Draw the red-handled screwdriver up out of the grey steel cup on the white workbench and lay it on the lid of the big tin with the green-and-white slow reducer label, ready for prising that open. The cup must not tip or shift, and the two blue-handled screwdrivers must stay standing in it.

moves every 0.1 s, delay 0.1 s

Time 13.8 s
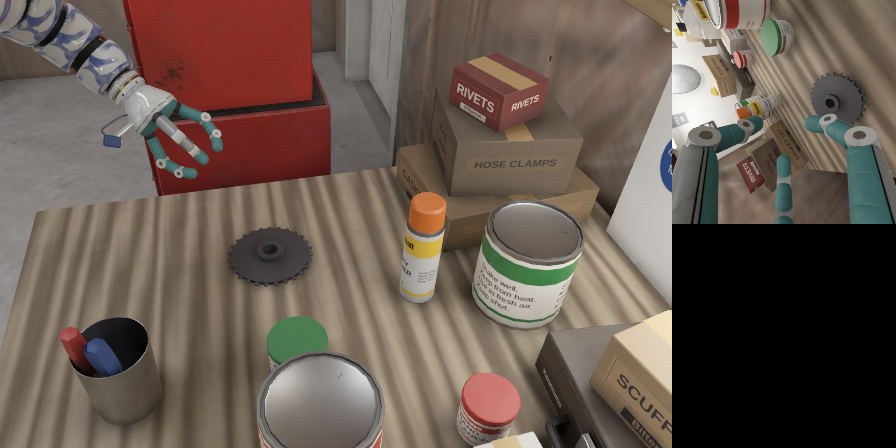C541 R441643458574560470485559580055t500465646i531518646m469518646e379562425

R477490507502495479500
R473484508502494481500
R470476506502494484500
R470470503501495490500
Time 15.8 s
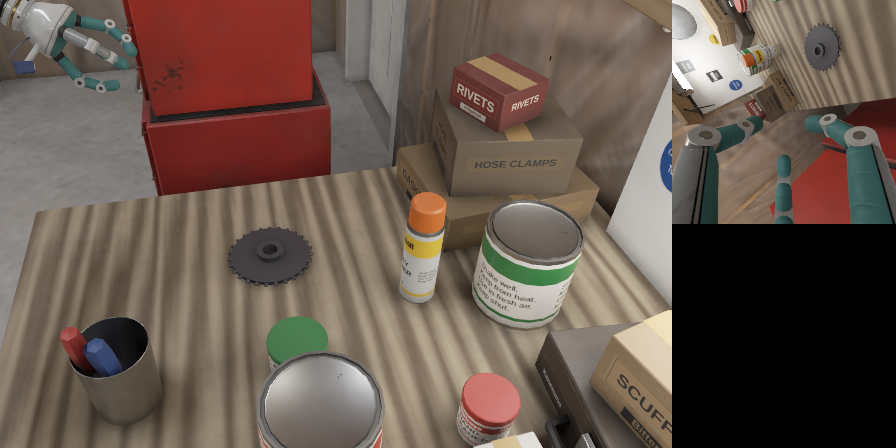C541 R410610473582557498467551579055t500465646i531518646m469518646e339589411

R532515342484511519500
R522518362486508519500
R512519385488505518500
R505517412491503516500
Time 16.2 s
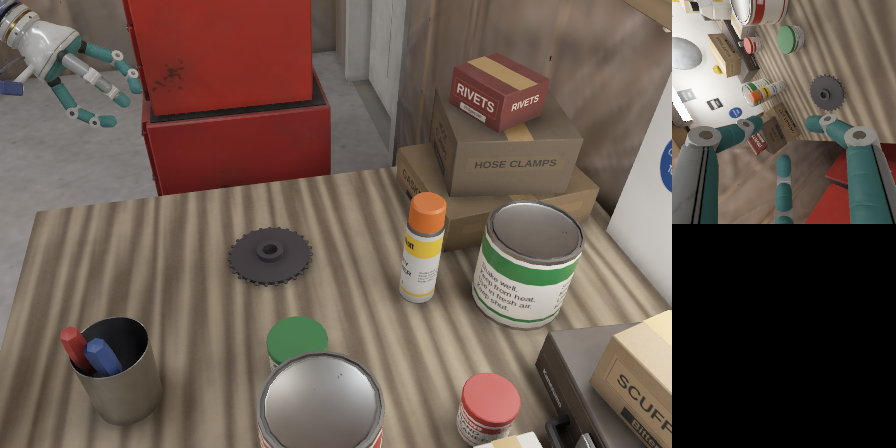C541 R418611443574566487465554576055t500465646i531518646m469518646e333594403

R499514439494501513500
R497509459496500510500
R496509464497499509500
R496510464498499509500
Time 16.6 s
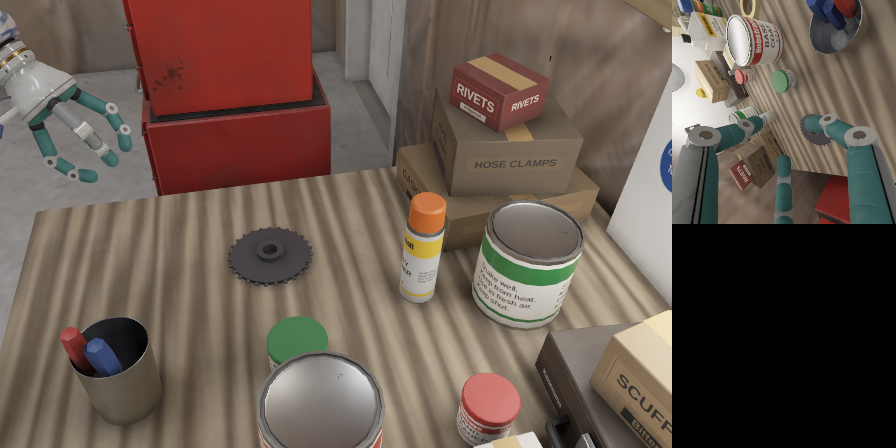C541 R418617417560578481455553572055t500465646i531518646m469518646e329592394

R495511464498498509500
R495512466498498509500
R494512467498498509500
R494512469499498508500
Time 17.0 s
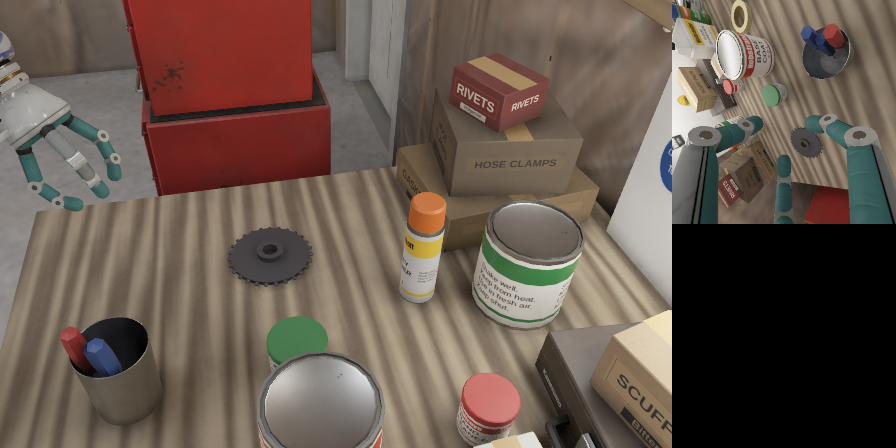C541 R417622405552583481448549570055t500465646i531518646m469518646e327590390

R495512469499498508500
R495512470499498508500
R494512472499498507500
R493512473499499507500
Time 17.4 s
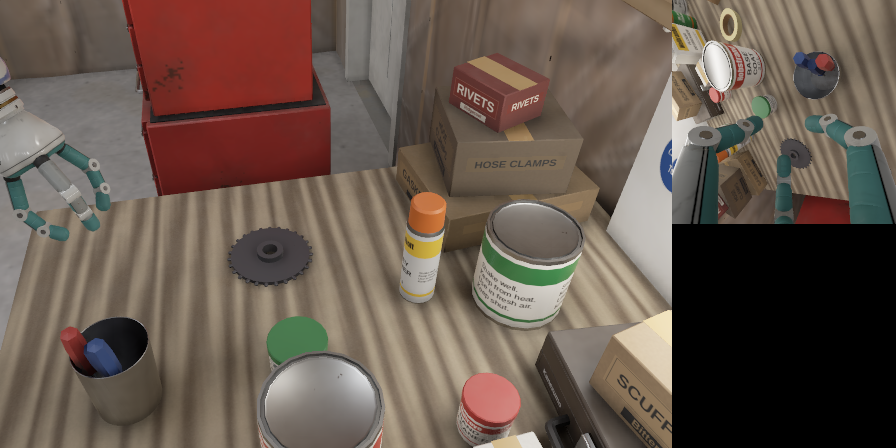C541 R415626397545587481443544569055t500465646i531518646m469518646e326588387

R493512474499499507500
R493511475499498506500
R493511476500498506500
R493510478500498506500
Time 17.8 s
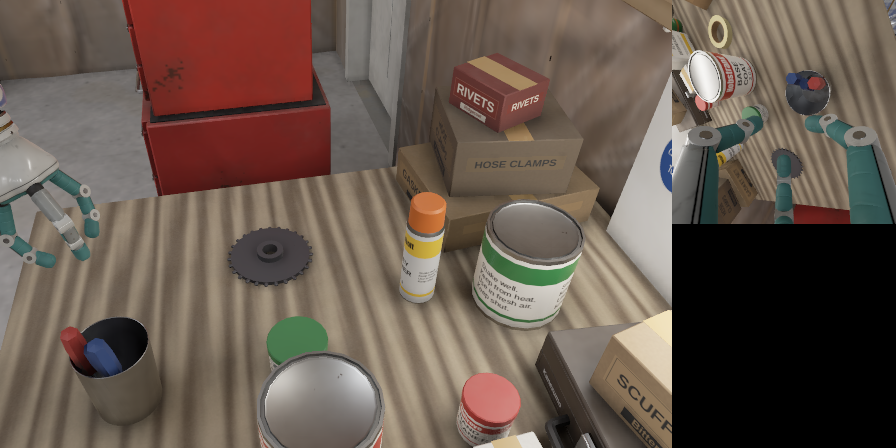C541 R413630388539590482438540567055t500465646i531518646m469518646e325586384

R493510480500499505500
R494509482499499505500
R494508483500499504500
R495507484500499504500
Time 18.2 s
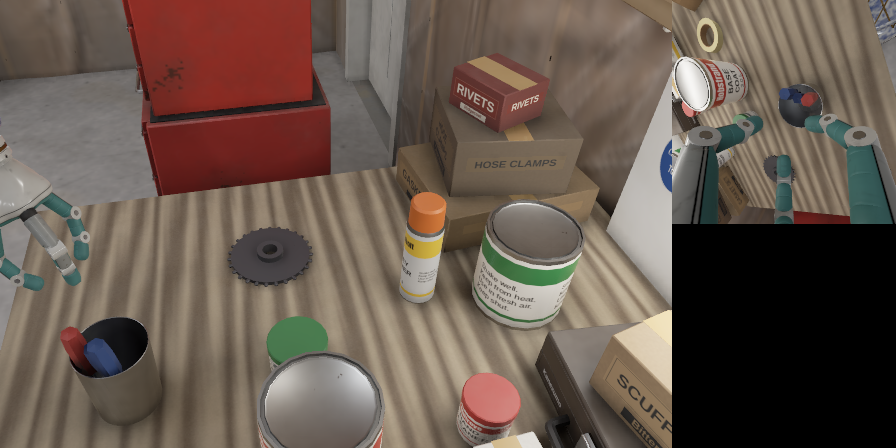C541 R411634382533593483434536566055t500465646i531518646m469518646e325585381

R495506486500499503500
R496505488500499503500
R496504490
R496503492500500502500
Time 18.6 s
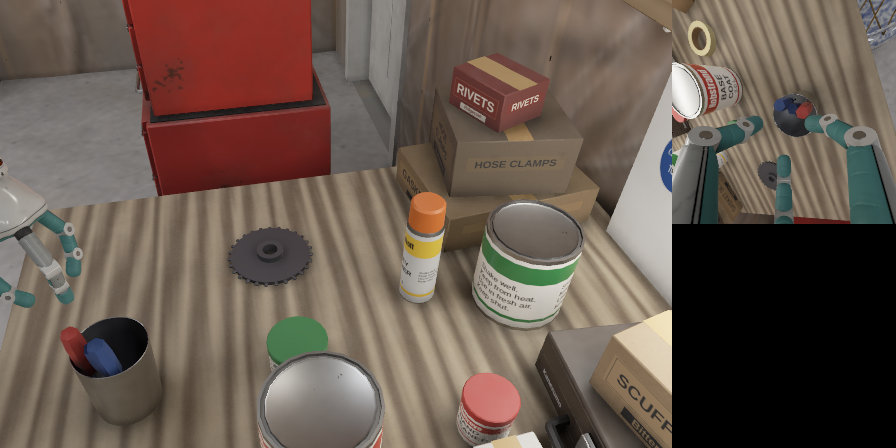C541 R409636377530594483432533565055t500465646i531518646m469518646e325585380

R497502493
R498501495500500501500
Re513538508
R498500498
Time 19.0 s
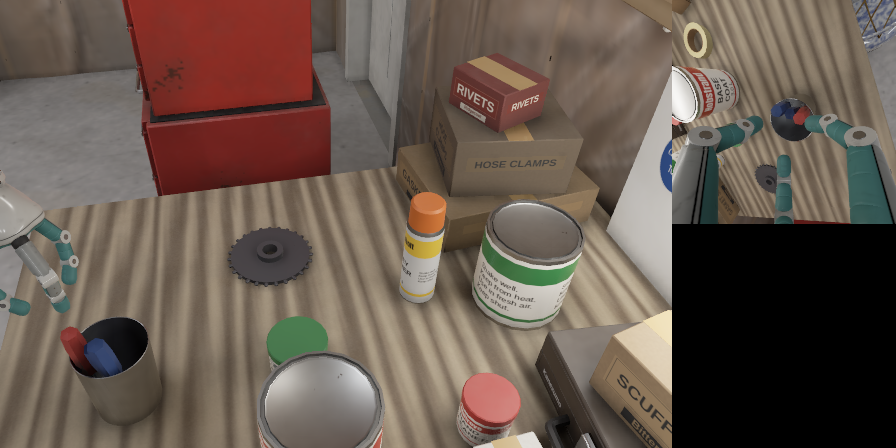C541 R409637375528595483431532565055t500465646i531518646m469518646e325585379

hold
R500499499
hold
hold
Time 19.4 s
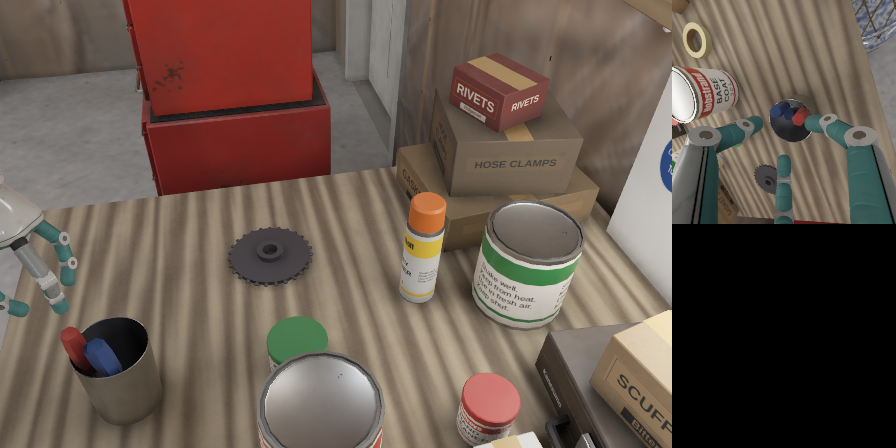C541 R408638375528595483431532565055t500465646i531518646m469518646e328594381

hold
hold
R498499498
R498498497
hold
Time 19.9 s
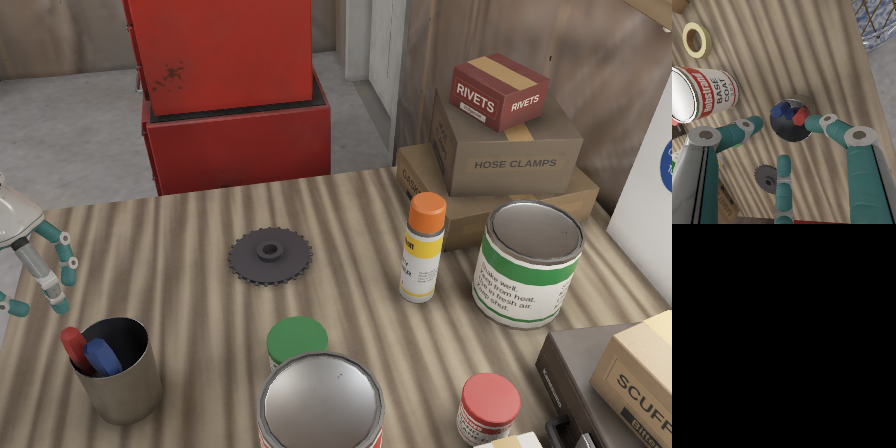C541 R408638375528595483431532565055t500465646i531518646m469518646e328594381

hold
hold
R499507499501503501500t500503500i498499500m502499500e500498498
R499515500502507501500t500505500i496498500m504498500
R499525501503511502500e504507492
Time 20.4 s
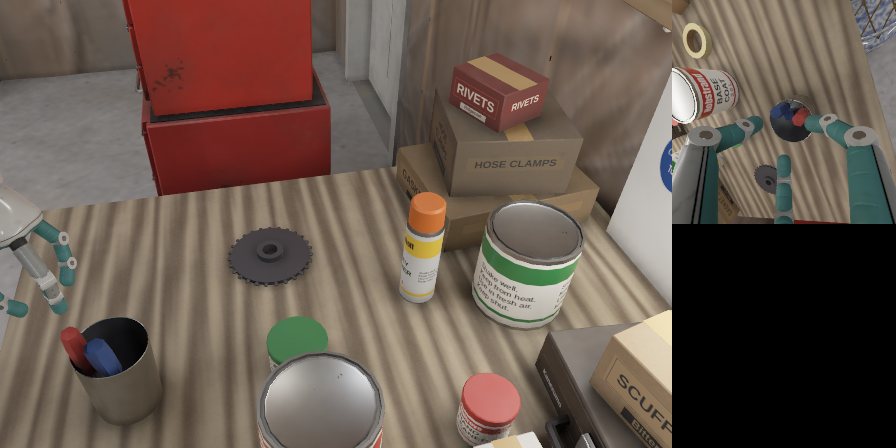C541 R408638375527595483431531566054t500465646i531517646m469518646e328594381

R500531502504514502500t500504500i497498500m503498500e507514491
R500536503506516502500t500504500i497498500m503498500
R500538503506517502500i497498500m503498500
R499536502505513501500i498499500e508526489
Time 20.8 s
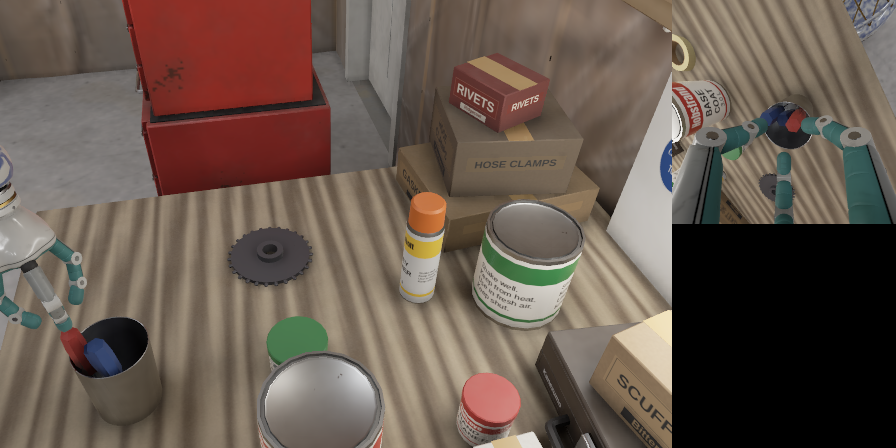C541 R408648376523596483441527576044t500471646i526515646m473515646e330597379

R499531503503508501500t500509497i489494496m511494496e506524490
R499524502t500503499i496498499m503498499
R499518500t500508497i490494496m510494496
R499510499t500495502i504503503m496503503
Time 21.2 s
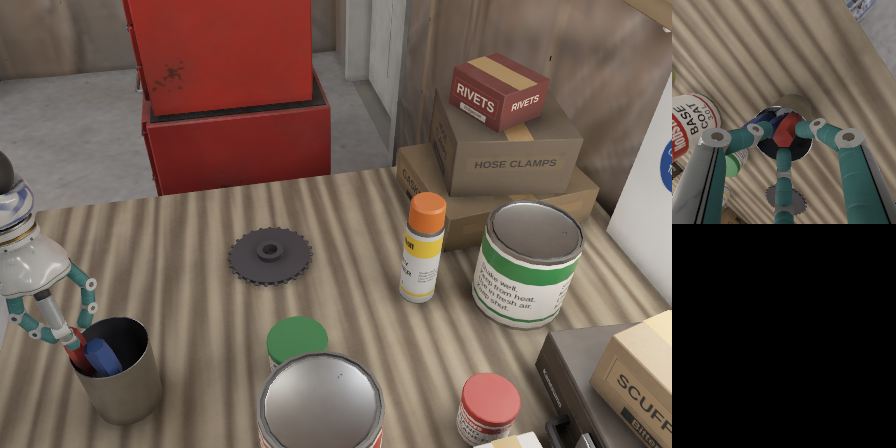C541 R408659377520597485450523584028t500478645i519511644m481511644e332605375

R499504499i505503503m495503503
hold
hold
hold
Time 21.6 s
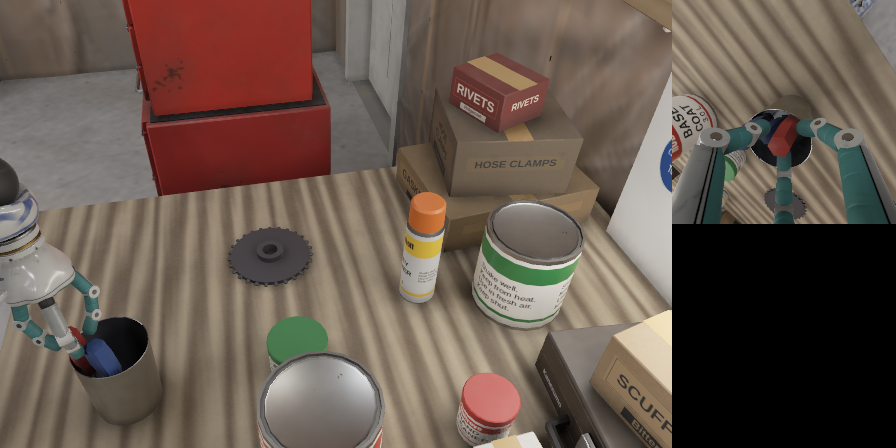C541 R408662377519597485450523584036t500474646i522513647m477513647e332607374

R499499499500498500500t500505500i495497500m505497500
R499499499500497499500i495497500m505497500
R499499499500495499500t500505500i495497500m505497500
R499499498500495499500t500505500i495497500m505497500
R499499498500496500500t500505500i495497500m505497500
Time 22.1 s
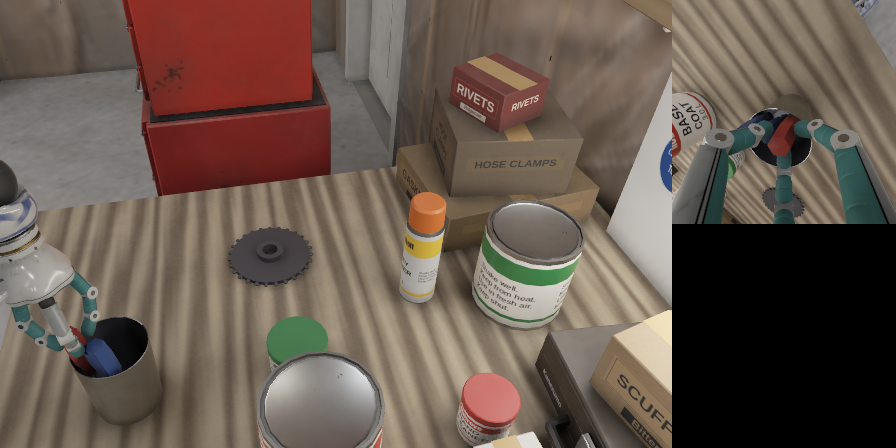C541 R408662377520597485448523582028t500478647i519511647m481511647e331607374

R499498499t500505500i495497500m505497500
R497494504t500501499i498499499m501499499
R496491508t500506497i491495495m508495496
R496487511500502500500t500512494i484490490m515491491
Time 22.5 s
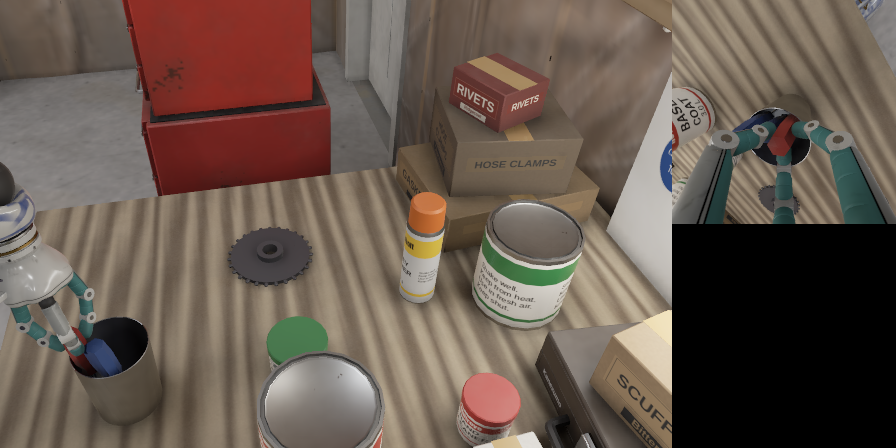C541 R408661378521597486445523580022t500481647i516510648m484509647e330606374

R497485510500504500500t500516493i480488488m520489488
R499486503500505500500t500513494i483489490m518491490
R500489495501506500500t500514493i481488488m519490488
R501492490501507501500
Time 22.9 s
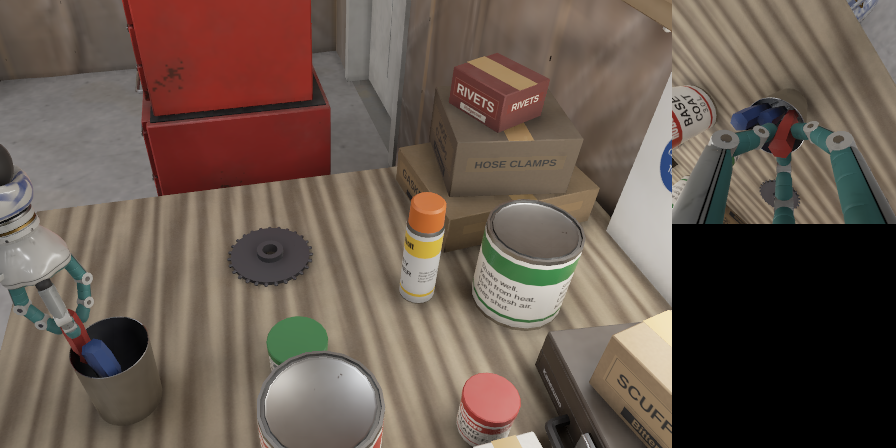C541 R407657381520597485449524582018t500483646i515509647m486508646e331605377

R501494490500508501500e506496504
R502496491500509501500m518490489e508497504
R501497493499508501500e506497504
R500498496500506501500
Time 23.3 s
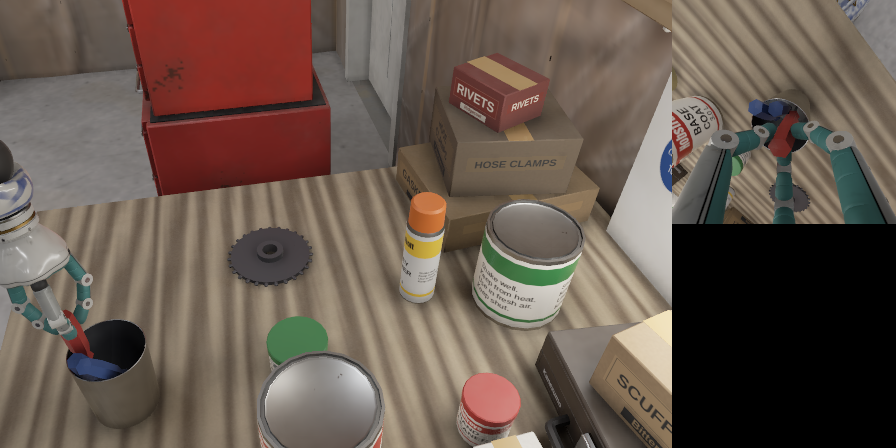C541 R408655378518597484455523586018t500483646i515509646m486508646e333604377

hold
hold
hold
R496489500500498497500
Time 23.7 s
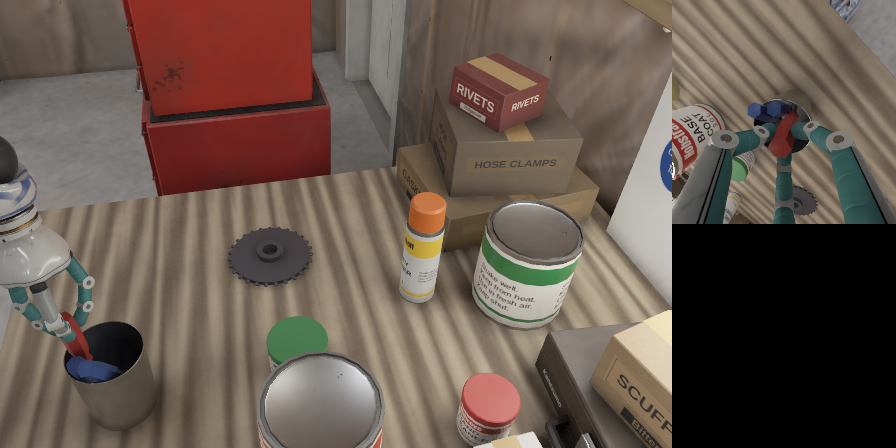C541 R408655378516597483459522589018t500483646i515509646m486508646e334604378

R493478501500497495500e482484502
R489462501500495493500e476476504
R487451500500494493500
R485441498499493493500
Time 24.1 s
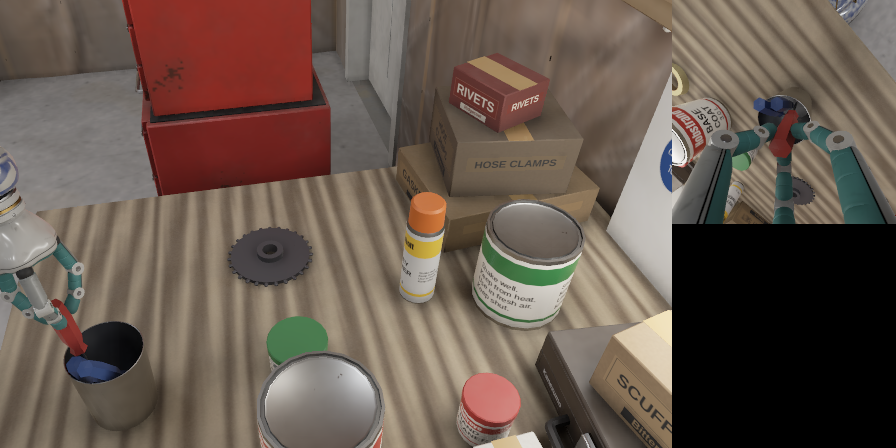C541 R406645378523596484457525587018t500483646i515509646m486508646e327597379

R485435497498493494500e475458512
R493431496500496494500
R504430496503500494500
R520432496507505494500e512444521
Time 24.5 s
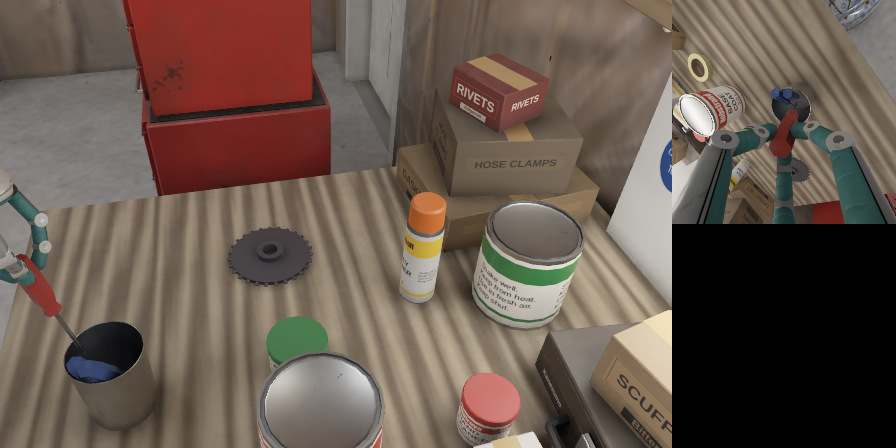C541 R403626378530594486453528584018t500483646i515509646m486508646e321587382

R532437497509508494500
R546449502510510493500
R556461506511511491500
R564475511511511491500e550488512
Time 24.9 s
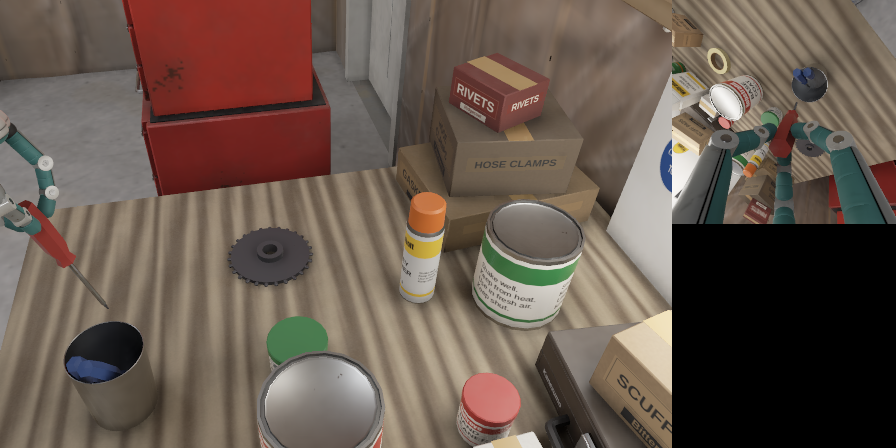C541 R414606378536593492463522590018t500483646i515509646m486508646e328570389

R567485513512510491500
R569491515512509491500
R569495515512509491500
R569499514513509491500
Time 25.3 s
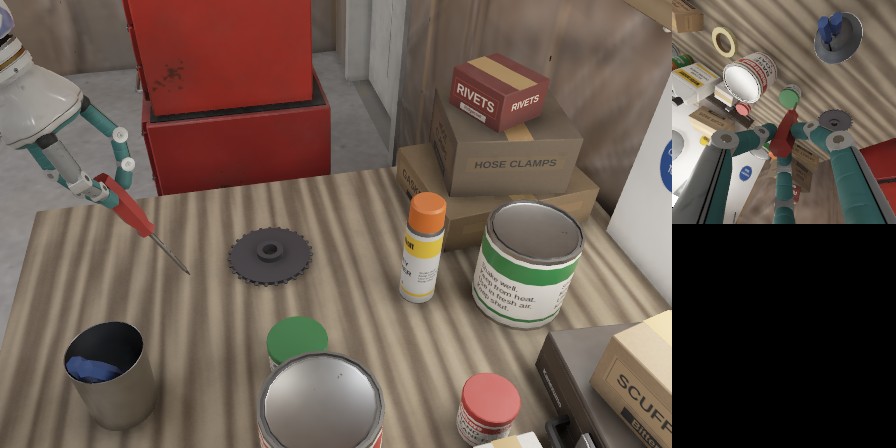C541 R437601383544590499475513596018t500483646i515509646m486508646e345567393

R570502513513509491500
R570504513514508491500
R570506513514508492500
R569508513515507492500
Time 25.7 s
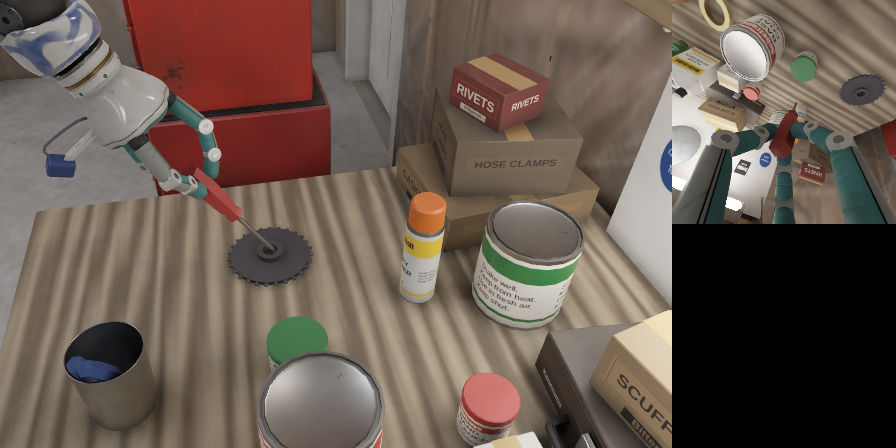C541 R461602388552585506486502599018t500483646i515509647m486508646e364572392

R569509513515507492500
R568510512515506492500
R566512512515505492500
R564513511516504492500
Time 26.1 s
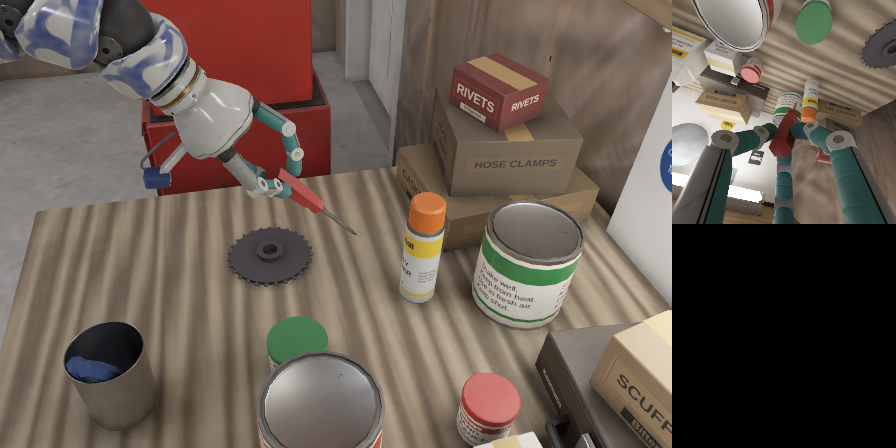C541 R487606394561578515495486599018t500483646i515509647m486508646e385581386

R563513510516504492500
R563515512517503493500
R564517513518503493500
R564519516519502493500
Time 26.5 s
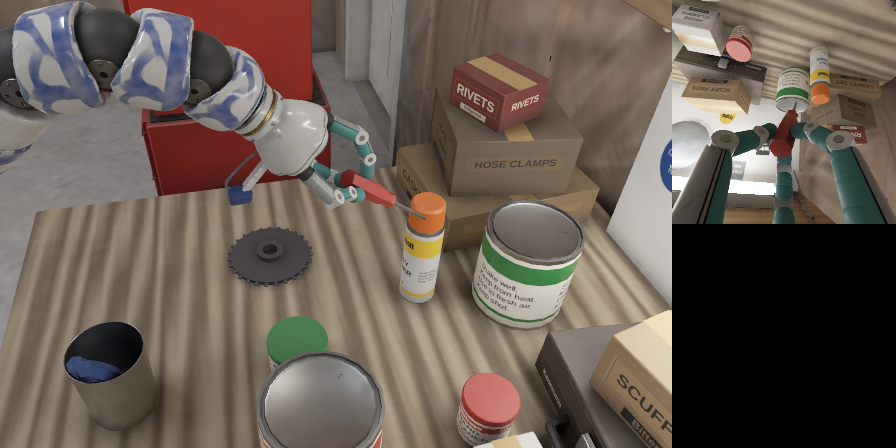C541 R509611398568569524498469595018t500483646i515509647m486508646e401589378

R564520518520501492500
R562523518521500493500
R561527516522500494500
R559530516522500495500
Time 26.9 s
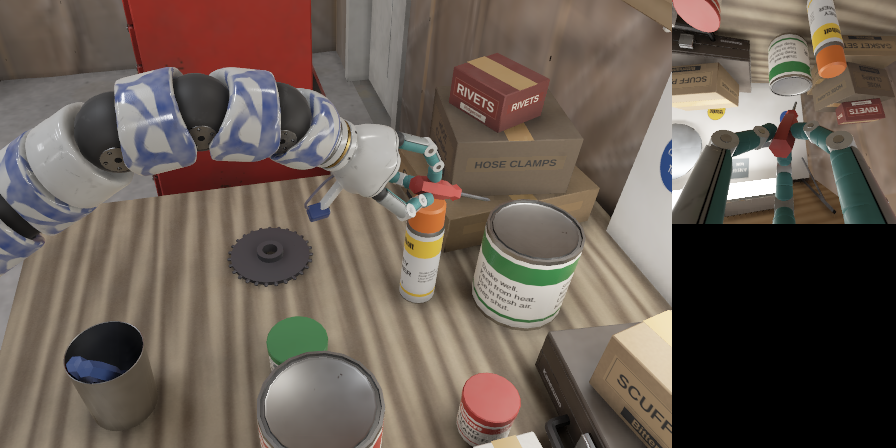C541 R531617405573557537496450586018t500483646i515509647m486509646e418600368

R558532519522499494500
R554532525522497494500i480489488m517489490
R548532531521495495500
R542531531519495496500
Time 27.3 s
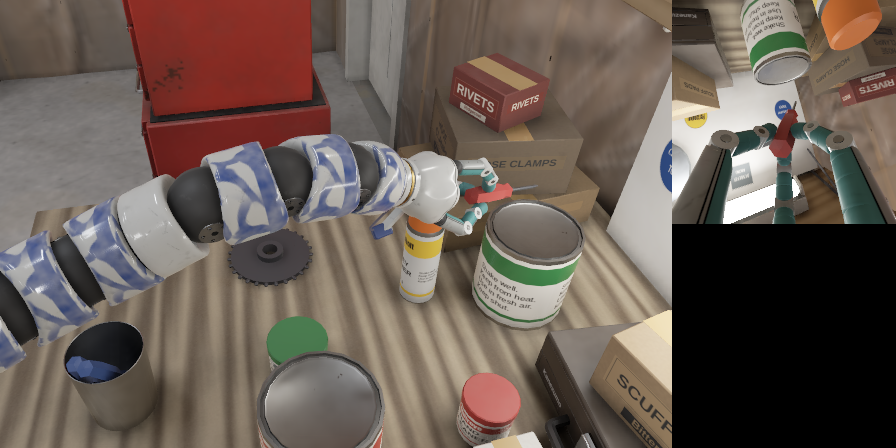C541 R549626412576544548492434574018t500483646i515509646m486508646e431609358

R538532524517496497500e552535477
R533532513515498499500
R528525503512499500500
R526517496510501500500
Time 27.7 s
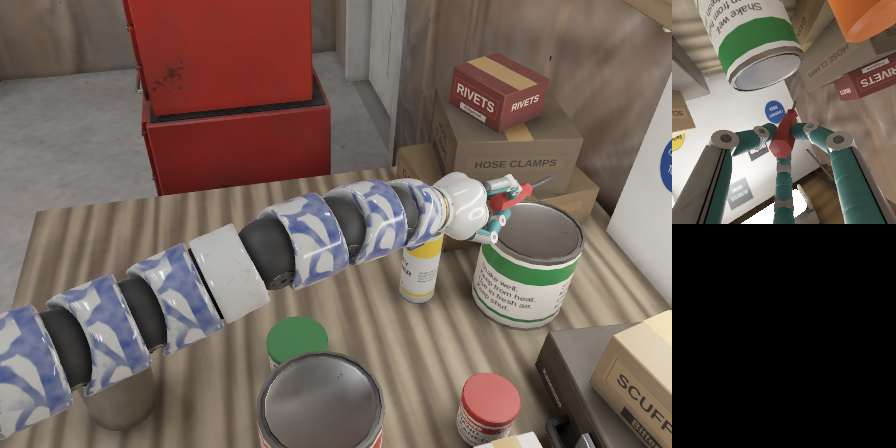C541 R560636420575534557488423562018t500483646i515509646m485508646e447616349

hold
R504503496
R496501503m518490489
hold
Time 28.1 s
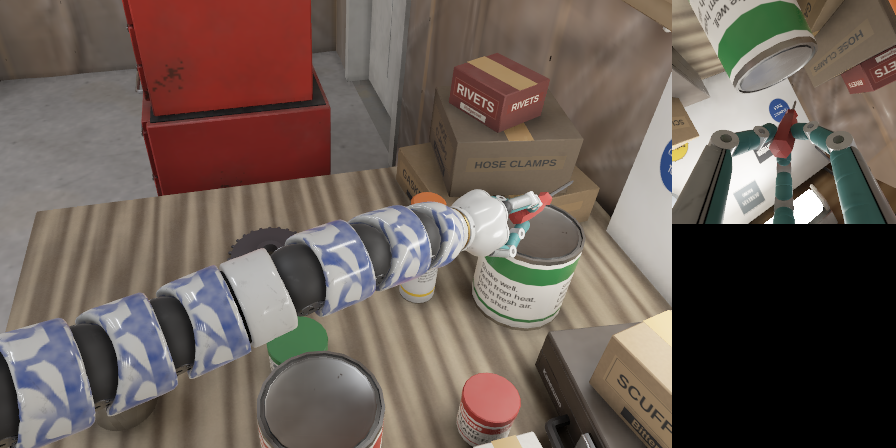C541 R566639418576530558489419557018t500483646i515509646m485508646e454619344

R498500500
hold
R500504499
R499510501500499501500
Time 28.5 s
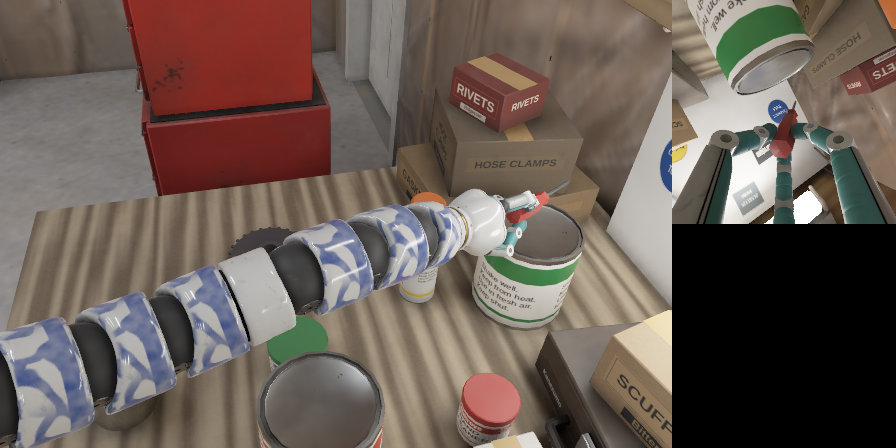C541 R566639419575530558489419557018t500483646i515509646m486508646e454619345

R500518502499498502500
R500523501499498503500
R500525499499499504500
R499527499499499505500
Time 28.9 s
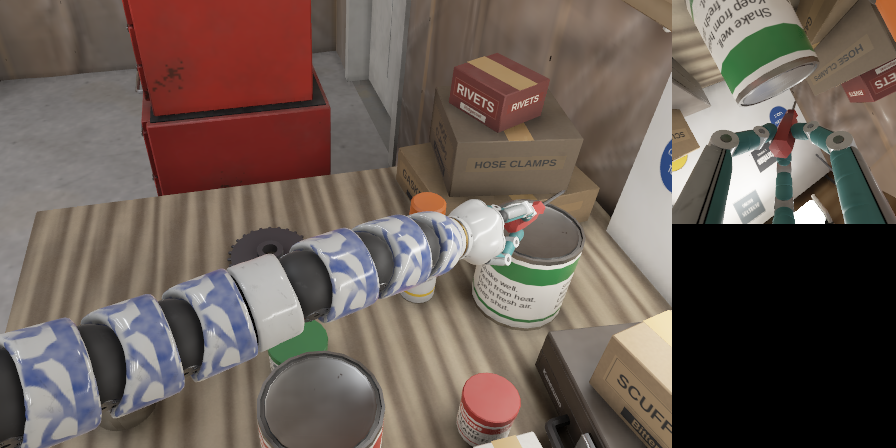C541 R566646420574533559490419558018t500483646i515509646m486508646e456619343

R499524498499499504500
R498522498498499503500
R498518497
R498511498499500502500
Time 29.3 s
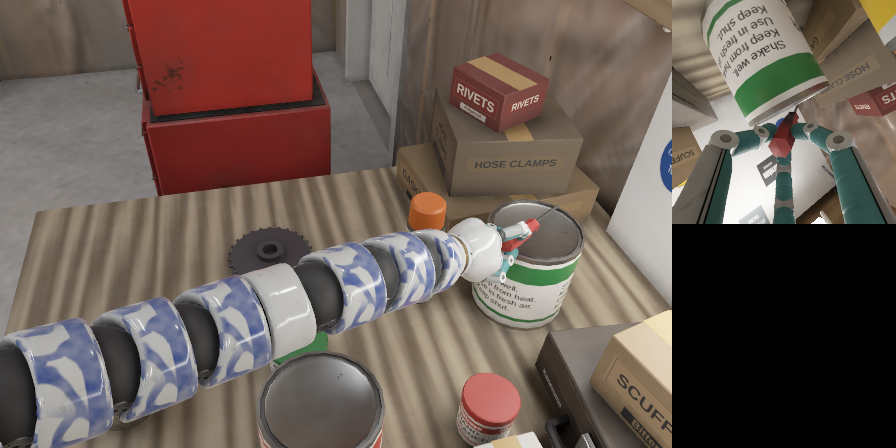C541 R566655419572537559493419559018t500483646i515509646m486508646e459618341

R499507498
Rt500511495i485492492m513494494e509491498
Rt500510495i486492492m512494494
R499500499t500512494i484491491m514493493
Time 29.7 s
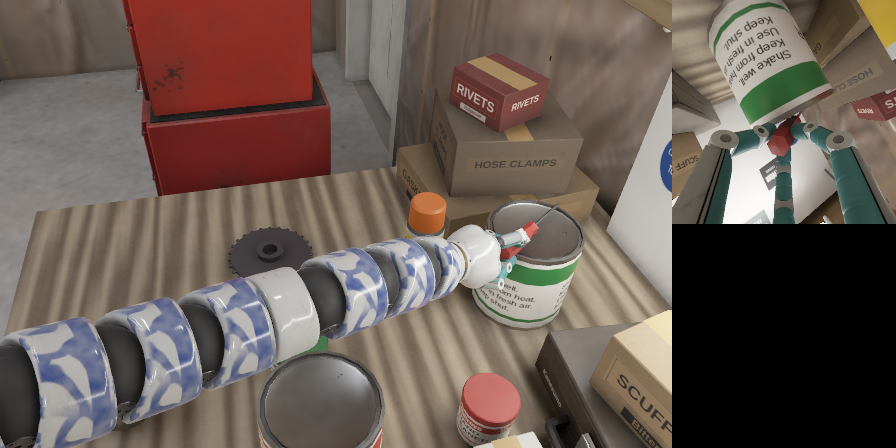C541 R566658419571538559494419559019t500482647i515509646m486508646e461617340

Rt500514493i483490490m516492492
Rt500516492i481489489m518492491
R499498500t500509496i489494494m510495495
Rt500501500i499499500m501499500
Rt500498500i502501500m498501500
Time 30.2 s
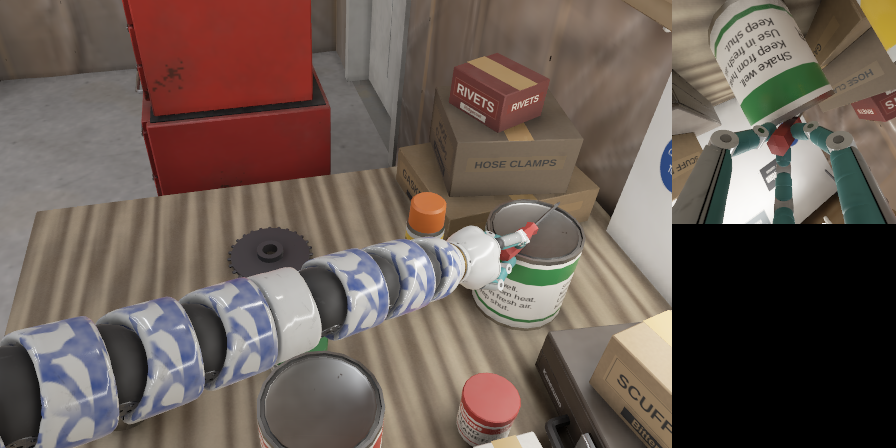C541 R566658419571538559494419559019t500482647i515509646m485508645e461616340

Rt500496500i503502500m497502500
Rt500491499i509505499m492505500
Rt500487499i512507499m487508500
Rt500491500i509505500m491506501
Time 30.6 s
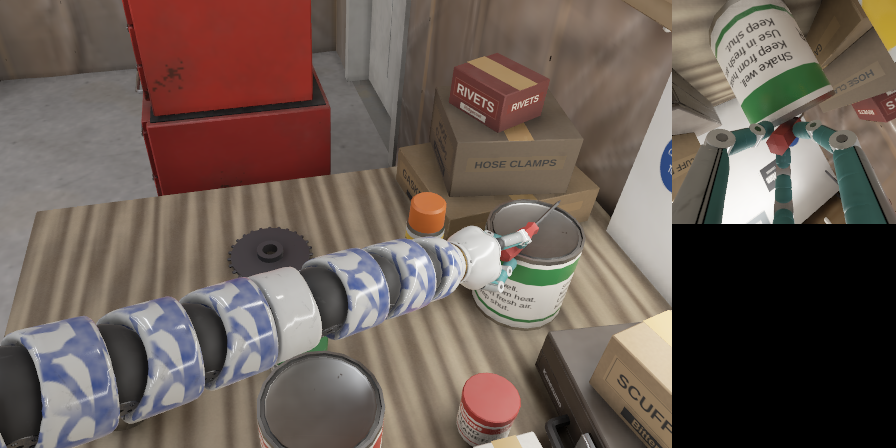C541 R566658419571538559494420559028t500476647i519511646m481510646e461616340

Rt500496500
hold
hold
R496499497
R490501490499499501500
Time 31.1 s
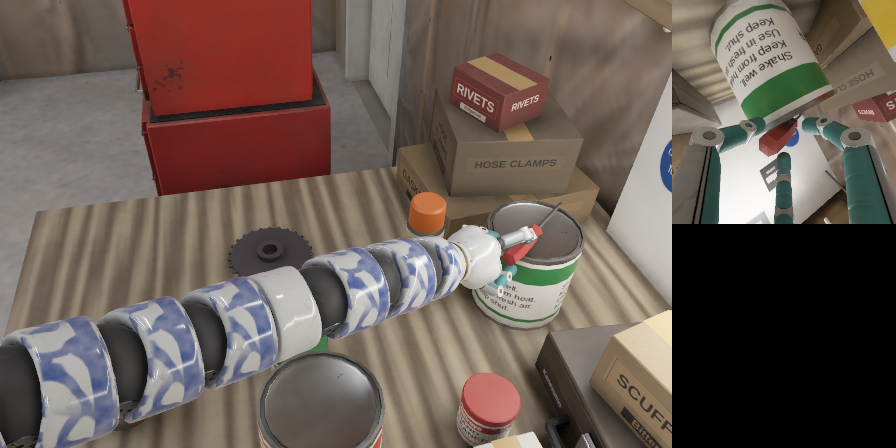C541 R566658419571538559494420559048t500468647i527516646m473516646e461617340

R485498483499498502500e485512490
R481488481499497502500e481509490
R482475480e478504494
R483464483500498500500
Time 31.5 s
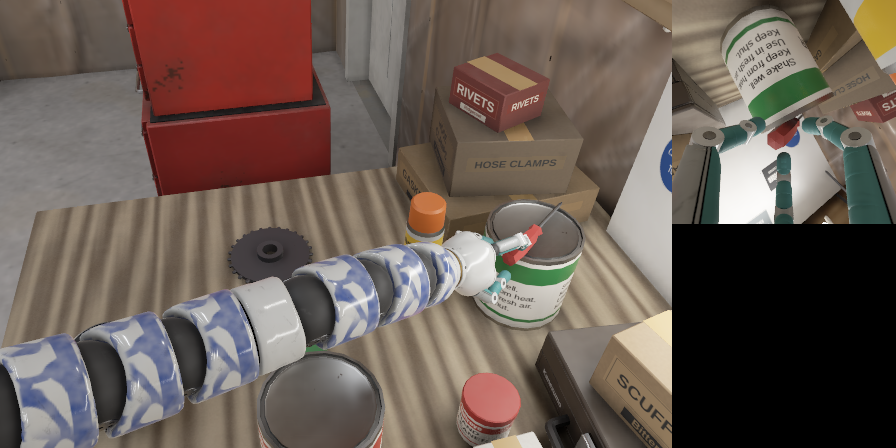C541 R562657414569540560495420560048t500468647i527516646m473516646e455621338

R486459483500498500500
R490462484
R492470486
R496480490500500500500
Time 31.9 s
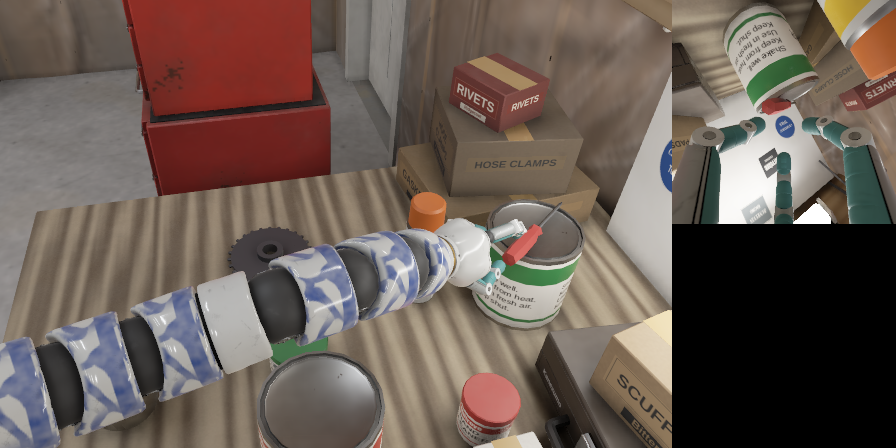C541 R557644409568541561494420560048t500468647i527516646m473516646e446620340

hold
hold
R498499499
hold
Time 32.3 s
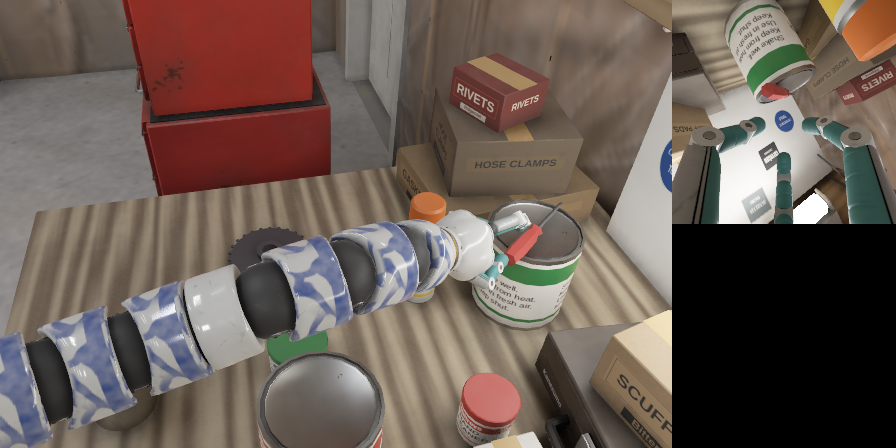C541 R556641407568541561494420560048t500468647i527516646m473516646e446620340

hold
R499499500
hold
hold
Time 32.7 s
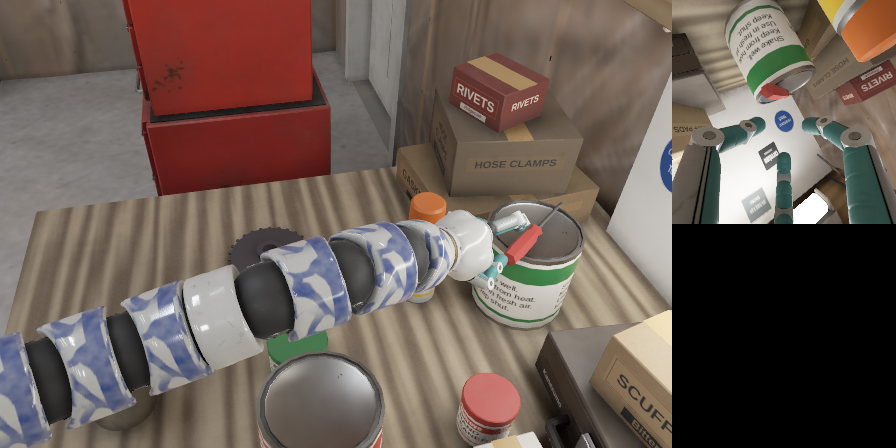C541 R556641407568541561494420560048t500468647i527516646m473516646e445620340

hold
hold
hold
hold
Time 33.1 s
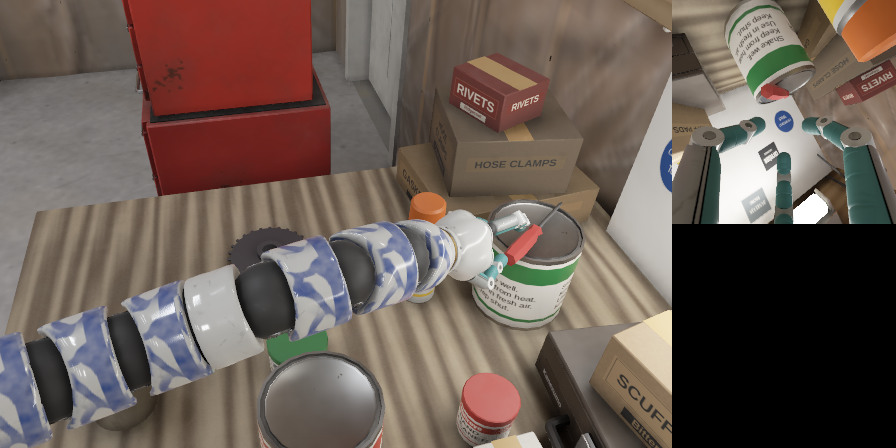C541 R556641407568541561494420560048t500468647i527516646m473516646e446620340

hold
hold
hold
hold
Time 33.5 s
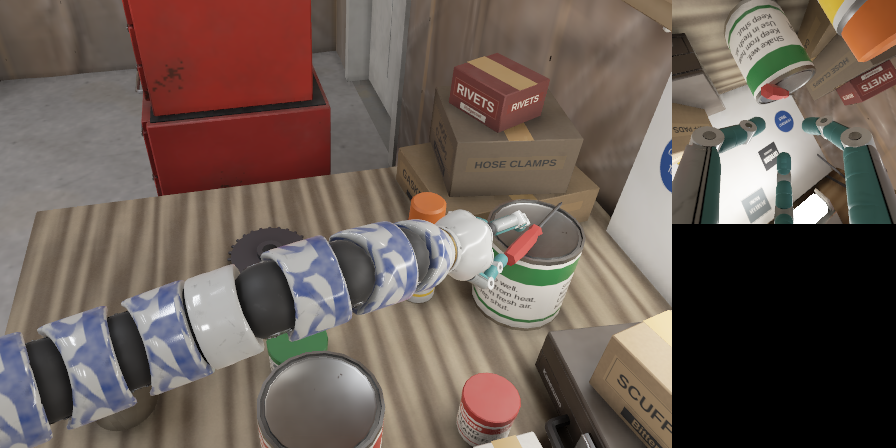C541 R556641407568541561494420560048t500468647i527516646m473516646e446620340

done
